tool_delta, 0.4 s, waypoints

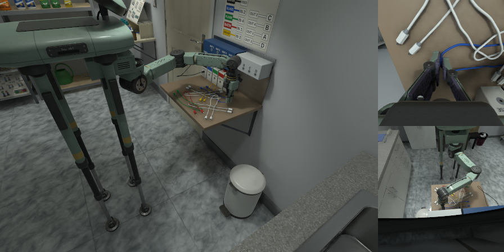R 270 652 1078, 2 100 2, -49 -1 87, 4. Base. Camera 1495, 2 63 78, 100 -2 0

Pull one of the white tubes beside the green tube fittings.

R508416402500492500496 B500500500
